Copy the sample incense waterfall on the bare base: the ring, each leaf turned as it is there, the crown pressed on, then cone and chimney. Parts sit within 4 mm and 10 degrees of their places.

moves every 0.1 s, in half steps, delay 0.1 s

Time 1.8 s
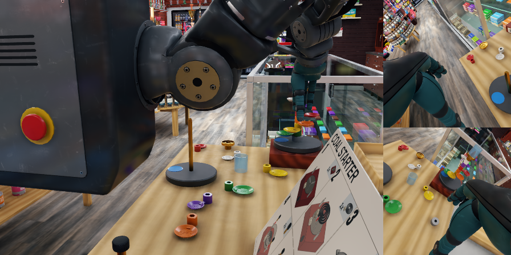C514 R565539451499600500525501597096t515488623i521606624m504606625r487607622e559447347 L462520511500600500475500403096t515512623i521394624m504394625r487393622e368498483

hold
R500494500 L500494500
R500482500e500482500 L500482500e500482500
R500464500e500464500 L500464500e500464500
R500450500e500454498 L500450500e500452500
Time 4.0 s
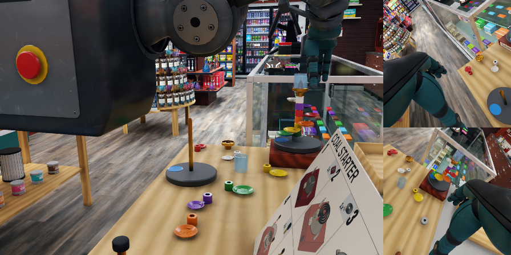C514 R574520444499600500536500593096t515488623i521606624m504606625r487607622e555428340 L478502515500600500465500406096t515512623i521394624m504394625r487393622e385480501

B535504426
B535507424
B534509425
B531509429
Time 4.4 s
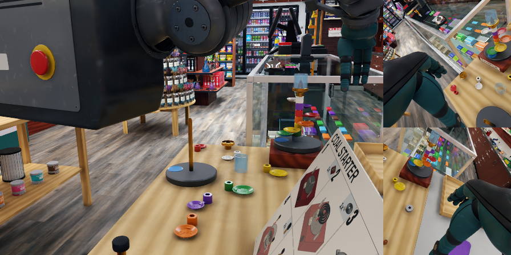C514 R586520431499600500552500585096t515488623i521606624m504606625r487607622e549428334 L505502519500600500448500415096t515512623i521394624m504394625r487393622e407480520

B527509437
B522509448
B516508461
B510505475
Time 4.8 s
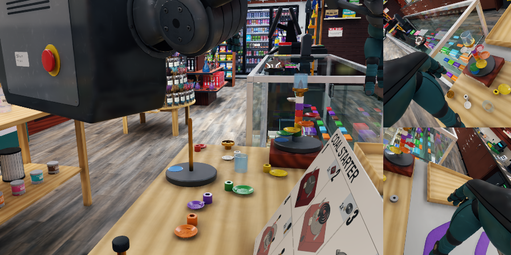C514 R593520417499600500567500574096t515488623i521606624m504606625r487607622e539428328 L530501519500600500433500426096t515512623i521394624m504394625r487393622e434480537

hold
hold
hold
hold
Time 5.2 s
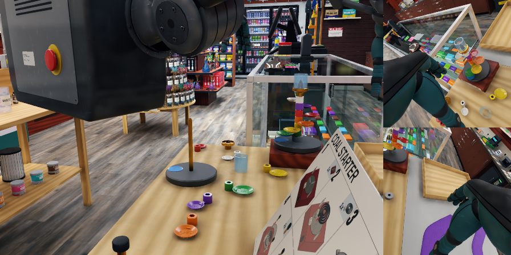C514 R594520413499600500570500571096t515488623i521606624m504606625r487607622e536428327 L535501518500600500430500429096t515512623i521394624m504394625r487393622e440480540

hold
hold
hold
Lm500502500
Li498500500m500519499r500511501
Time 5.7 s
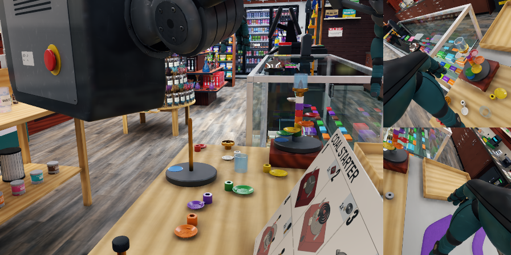C514 R594520413499600500570501571096t515488623i521606624m504606625r487607622e536428327 L535502518500600500430500429096t515512623i521394624m504394625r487393622e440480540

Li496500500m500544485r500542494
Li495500500m501555462r502563467
Lm502541456r503550448
Li498500500m502517469r503523456
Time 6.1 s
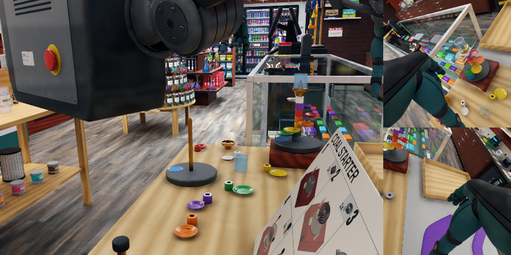C514 R594520413499600500570501571096t515488623i521606624m504606625r487607622e536428327 L535502518500600500430500429076t515512623i517395624m505448599r488450602e440480540

Lm501504488r501504479
Lm500501494r500500492
Lt500499500i500501500m500500496
L506508496t500488501i500511501
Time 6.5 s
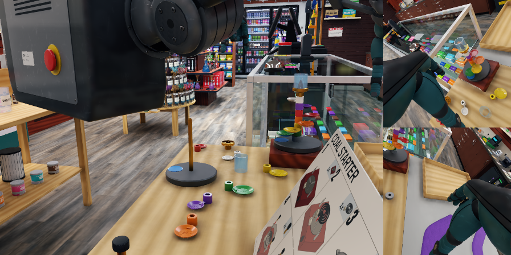C514 R594520413499600500570501571096t515488623i521606624m504606625r487607622e536428327 L535501518500600500430500429072t515512623i515395624m506457577r490460568e440480540

L513522491498504498500t500486501i500512501
L523544484496508496500t500485501i500515501
L534564476492510493500t500487500i500513500
L542578469492512493500t500494500i500507500m500500499r500500499
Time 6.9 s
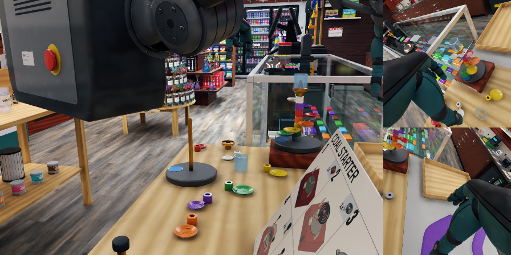C514 R594520413499600500570501571096t515488623i521606624m504606625r487607622e536428327 L538508515502600498427500431048t515496624i515411625m506456575r490460567e441482540

L547586465491514491500t501483499i501516499m500500497r500500497
L549590466491514491500t500494500i500506500m500500499r500500499e517546491
L549592466491514491500t500486499i500514499m500500498r500499498
L551590466491514491500t499505500i499494500m500500502r500500502
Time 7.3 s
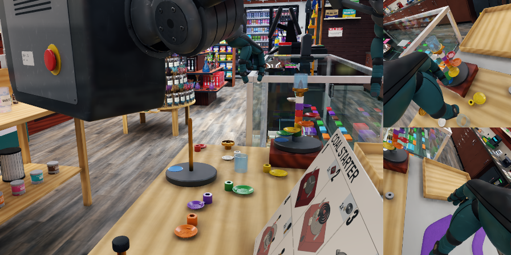C514 R594520413499600500570501571096t515488623i521606624m504606625r487607622e536428327 L548526508506599492421500439028t516483624i516424625m506456573r490460565e445492539

L549592466489514491500
L549590466488514493500
L549592466490514493500e524546478
L551590466491514491500e526546474
